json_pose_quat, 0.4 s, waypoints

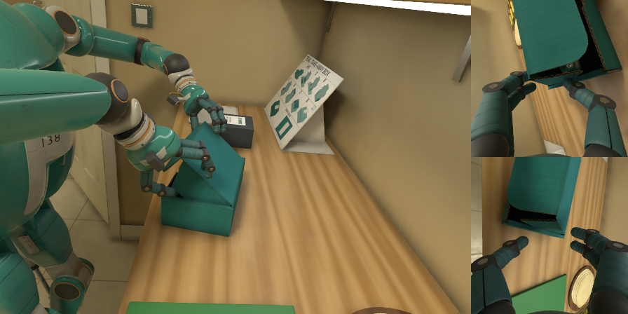R 445 -111 133, 48 42 -77, 79 18 59, 65, tips 0 -42 142, 12 40 143, -12 41 142. L 471 129 129, 55 -63 -56, -46 33 -82, 42, tips 0 30 146, 12 -29 146, -12 -29 147. Base. Camera 516 -632 466, 2 89 -46, 99 3 11
{"right": {"position": [0.445, -0.111, 0.133], "rotation": [0.078, 0.548, 0.764, 0.332], "gripper": 0.065, "thumb": [0.000, -0.042, 0.142], "index": [0.012, 0.040, 0.143], "middle": [-0.012, 0.041, 0.142]}, "left": {"position": [0.471, 0.129, 0.129], "rotation": [0.137, -0.362, 0.805, -0.450], "gripper": 0.042, "thumb": [0.000, 0.030, 0.146], "index": [0.012, -0.029, 0.146], "middle": [-0.012, -0.029, 0.147]}, "base": [0.000, 0.000, 0.000]}

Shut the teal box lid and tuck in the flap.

{"right": {"position": [0.439, -0.116, 0.143], "rotation": [0.010, 0.631, 0.742, 0.226], "gripper": 0.066, "thumb": [0.000, -0.041, 0.140], "index": [0.012, 0.040, 0.142]}, "left": {"thumb": [0.000, 0.031, 0.146], "index": [0.012, -0.027, 0.146]}, "base": [0.000, 0.001, 0.000]}
